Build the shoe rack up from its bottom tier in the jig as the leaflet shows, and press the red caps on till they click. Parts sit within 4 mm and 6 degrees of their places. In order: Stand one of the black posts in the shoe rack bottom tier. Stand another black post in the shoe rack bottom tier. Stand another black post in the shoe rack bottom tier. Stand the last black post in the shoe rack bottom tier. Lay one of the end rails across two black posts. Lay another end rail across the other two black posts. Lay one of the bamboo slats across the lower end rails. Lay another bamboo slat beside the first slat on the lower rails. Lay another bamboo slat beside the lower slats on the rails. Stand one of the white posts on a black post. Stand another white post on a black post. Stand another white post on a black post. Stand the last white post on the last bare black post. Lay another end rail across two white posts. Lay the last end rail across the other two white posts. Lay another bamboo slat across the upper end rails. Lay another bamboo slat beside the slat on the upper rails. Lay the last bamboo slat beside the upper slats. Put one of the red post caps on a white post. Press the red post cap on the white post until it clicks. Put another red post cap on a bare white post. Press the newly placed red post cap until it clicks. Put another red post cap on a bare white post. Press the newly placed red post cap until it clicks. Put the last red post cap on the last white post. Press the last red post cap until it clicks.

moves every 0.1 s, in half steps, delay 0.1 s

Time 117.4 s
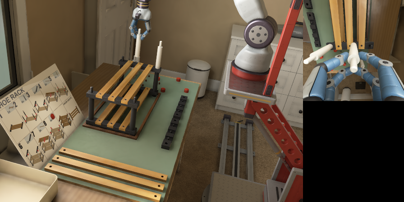C529 R497626651500600502403499525018t518484646i518518646m482504642r482494642e565508616

R452480407
R452486407
R451492406
R451494406
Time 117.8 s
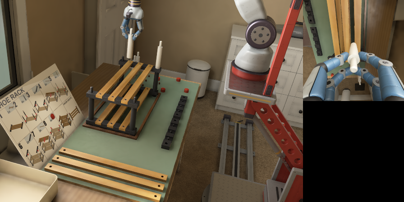C529 R486622631500600502403499525018t518484646i518518646m482504642r482494642e561507606

R453496404
R451498406
R451502406
R452504407
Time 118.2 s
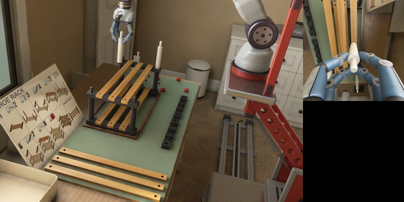C529 R476621610500600502403499525018t518484646i518518646m482504642r482494642e556510597

R454506406
R451506406
R451508406
R452508407
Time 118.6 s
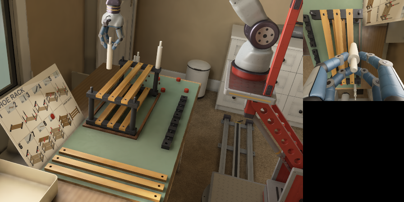C529 R466622590500600502403499525018t518484646i518518646m482504642r482494642e549516587

R453510409
R455514412
R463520428
R474522448
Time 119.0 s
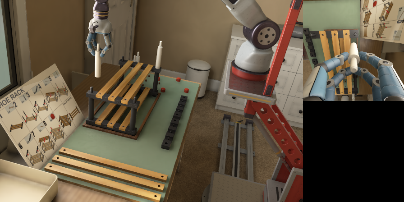C529 R455624570500600502403499525018t518484646i518518646m482504642r482494642e542525577

R484524472
R495524489
R500514500
hold
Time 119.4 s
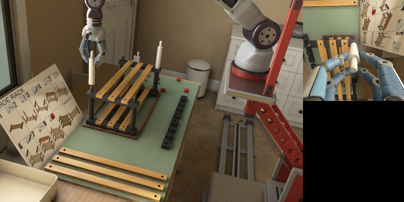C529 R452629563500600502403499525018t518484646i518518646m482504642r482494642e538531573

hold
hold
R500504500
R499508498502500499500
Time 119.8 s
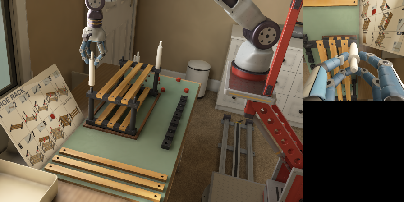C529 R452630563499600501403499525018t518484646i518518646m482504642r482494642e538531573

R501512497
R502512499
R501510502
R500510500
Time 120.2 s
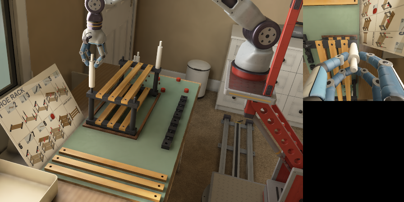C529 R452632563500600502403499525018t518484646i518518646m482504642r482494642e538532573

R500512500
R500512500
R500510500
R500510500
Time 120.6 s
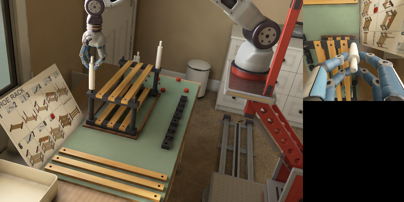C529 R452635563500600502403499525018t518484646i518518646m482504642r482494642e537533573

R500510500
R500512500
R500512500
R500512500
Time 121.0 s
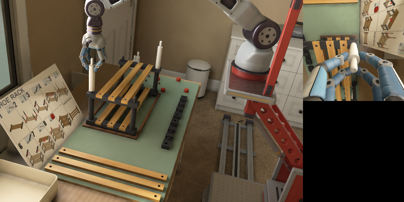C529 R452637563500600502403499525018t518484646i518518646m482504642r482494642e537534573

R500510500
R500510500
hold
R500502500
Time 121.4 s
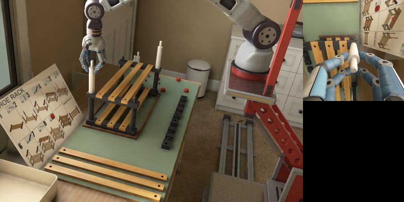C529 R452639563500600502403499525018t518484646i518518646m482504642r482494642e536536573

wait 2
Rt500509497i500486495m500493497r500507497
R500500500t500499500i500499500m500499500r500501500
R500498500i500501500m500501500r500499500
R500498500
R500498500t500500499r500499500
R500496500t500499500i500501500m500501500r500499500
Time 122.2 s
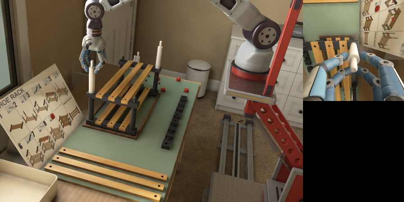C529 R452639563500600502403499525022t518482646i518520646m482506642r482492643e536535573

R500488500t500495500i500504500m500505501r500495501
R500478500t500494500i500506500m500513502r500489502
R500456500i500504500m500514503r500488503
R500434500m500511503r500490502
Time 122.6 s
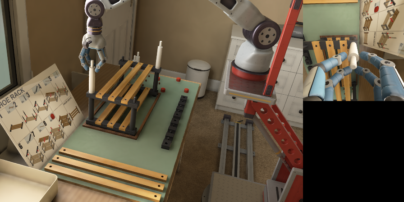C529 R452636563500600502403499525030t518477646i518523646m482511643r482487644e537534573

R500424504i500499500m500507502r500494502
R503432515i500499500m500504501
R512454540r500498501
R521480565
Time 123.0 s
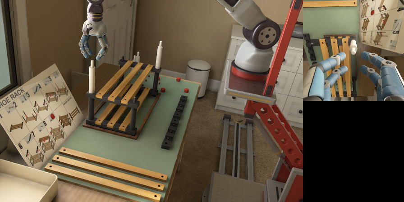C529 R452622564500600502403499525033t518475646i518524646m482523646r482477646e540528574

R528504587
R530520598
R530528602
R532530601
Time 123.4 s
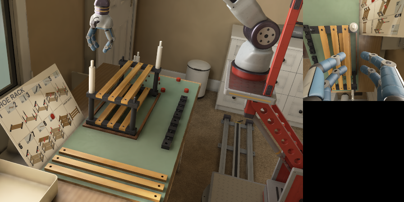C529 R458621581500600502403499525033t518475646i518524646m482524646r482476647e544522583

R532530601
R532532601
R530532602
R532530601
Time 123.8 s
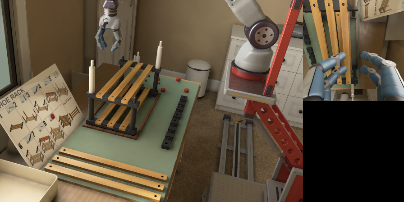C529 R464628603500600502403499525033t518475646i518524646m482524646r482476647e546520593

R532530601
R530532602
R532534601500500500500
R532532601
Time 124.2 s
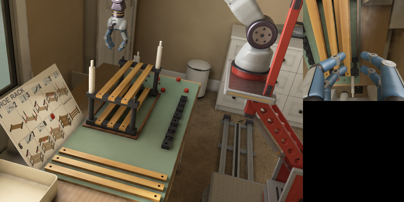C529 R471635625500600502403499525033t518475646i518524646m482524646r482476647e547521605

R532530601
R529532600500500500500
R531534599
R532534601
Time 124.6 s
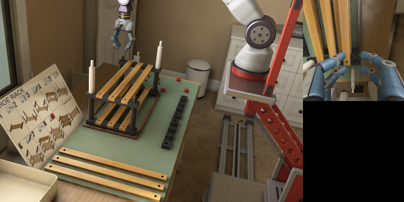C529 R477642647500600501403500525033t518475646i518524646m482524646r482476647e549524617

R532532601
R531534599500500500500
R529536600
R531536599
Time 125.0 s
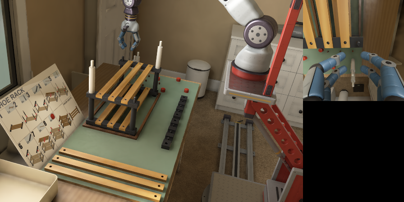C529 R484649668500600501403500525033t518475646i518524646m482524646r482476647e550530630

R531538599
R530540595
R525542584
R521540565500500500500
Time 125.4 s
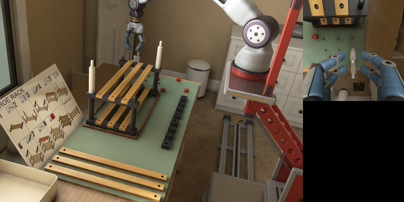C529 R491657690500600501403500525033t518475646i518524646m482524646r482476647e552540643

R513536539
R505530516
R499516503
hold
